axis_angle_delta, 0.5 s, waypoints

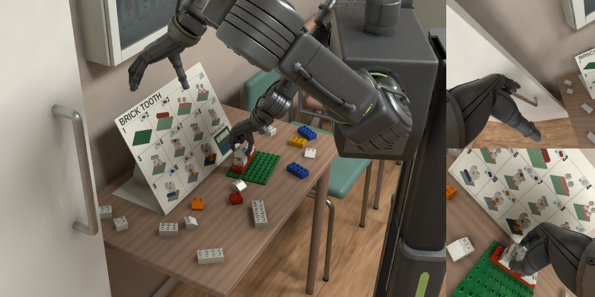R 334 -392 73, 0 0 -100, 95 -30 0, 17, tips 13 18 104, 12 59 105, 5 37 56, -8 35 50, -18 34 45. L 471 52 517, 0 0 -100, -100 0 0, 81, tips 13 10 103, 18 -89 104, 3 -90 105, -11 -90 102, -24 -88 86. Base. Camera 248 1093 1058, 8 -83 -55, -100 -10 0

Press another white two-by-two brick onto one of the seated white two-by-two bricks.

right position: 0.0 -0.1 -0.4; rotation: -0.82 0.30 -0.49 0.3; gripper: 0.2; thumb: -0.1 0.5 -0.1; index: 0.0 -0.4 -0.1; middle: 0.0 0.0 0.0; ring: 0.0 0.0 0.0; little: 0.1 0.0 0.1
left position: 0.0 0.0 0.0
base: 0.0 0.0 0.0
